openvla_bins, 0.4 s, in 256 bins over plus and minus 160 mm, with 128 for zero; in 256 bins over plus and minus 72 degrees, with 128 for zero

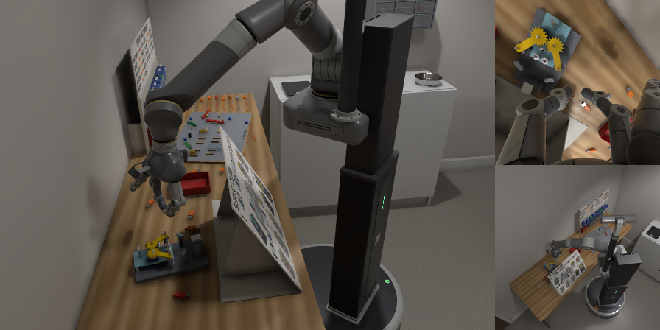R -219 110 1108, -8 86 50, -68 -41 61, 14, tips 0 -20 176, 30 120 161, 0 18 178, -30 118 162. Base. Camera 1611, -4 -87 -50

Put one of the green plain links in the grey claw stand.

126 95 198 130 155 142 24 128 128 128 128 128 128 128 128 128 128 129 127 128 128 128
